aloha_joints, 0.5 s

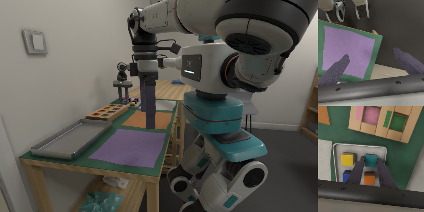R joints 96 77 -102 85 -88 84 -60, 438 -518 29, 1 0 -100, 92 -38 1, 35. L joints 116 48 -93 121 113 -95 74, 350 175 183, 0 0 -100, 0 100 0, 128. Torso joints 267. Base. Camera 403 622 357, -19 -93 -31, -98 20 -1
[2.025, 0.833, -1.621, 2.119, 1.981, -1.655, 1.297, 1.00, 1.681, 1.349, -1.780, 1.489, -1.539, 1.463, -1.045, 0.27, 0.267, 0.000, 0.000, 0.000]

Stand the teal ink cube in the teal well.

[2.025, 0.833, -1.621, 2.119, 1.981, -1.655, 1.297, 1.00, 1.699, 1.351, -1.764, 1.491, -1.538, 1.497, -1.045, 0.21, 0.267, 0.000, 0.000, 0.000]
